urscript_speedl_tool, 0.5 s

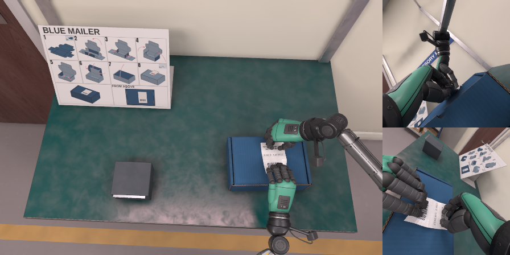R 272 970 361, 1 100 -1, -95 1 30, 11, tips 15 33 124, 21 60 125, 4 60 125, -12 60 122, -27 62 109. L 275 962 282, 1 47 88, -16 87 -47, 0, tips 15 -41 124, 21 -53 125, 4 -52 125, -13 -49 121, -28 -50 109. Base. Camera 1848, 0 91 40, 100 0 0

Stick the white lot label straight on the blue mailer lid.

speedl(in_tool([0.010, 0.029, 0.034, 0.00, 0.00, 0.00]), a=5) # right
rq_move(225) # right
set_thumb([0.000, 0.000, 0.000]) # right
set_index([0.000, 0.000, 0.000]) # right
set_middle([0.000, -0.003, 0.000]) # right
set_ring([0.000, 0.000, 0.000]) # right
set_little([0.000, 0.000, 0.000]) # right
speedl(in_tool([-0.002, -0.009, 0.000, 0.00, 0.00, 0.00]), a=5) # left
rq_move(252) # left
set_thumb([-0.001, 0.012, 0.002]) # left
set_index([0.001, -0.011, 0.003]) # left
set_middle([0.000, -0.007, 0.001]) # left
set_ring([-0.001, -0.007, 0.001]) # left
set_little([0.000, -0.004, 0.000]) # left
set_base([0.000, 0.000, 0.000])
